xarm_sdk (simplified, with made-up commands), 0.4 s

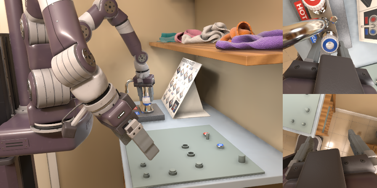R 277 -393 187, 50 23 -83, 43 -90 1, 94. L 398 396 105, 11 21 -97, 88 -47 0, 45. Base. Camera 230 -969 423, 10 97 -21, 99 -12 -6
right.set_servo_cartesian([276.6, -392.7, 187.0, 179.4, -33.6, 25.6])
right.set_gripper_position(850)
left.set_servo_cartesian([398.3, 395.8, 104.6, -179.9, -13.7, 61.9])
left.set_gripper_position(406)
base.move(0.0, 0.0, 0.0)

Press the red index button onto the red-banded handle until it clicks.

right.set_servo_cartesian([275.9, -392.7, 186.8, 179.4, -33.6, 25.6])
left.set_servo_cartesian([397.4, 395.7, 107.1, -179.8, -13.7, 61.9])
left.set_gripper_position(496)
base.move(0.0, 0.1, 0.0)
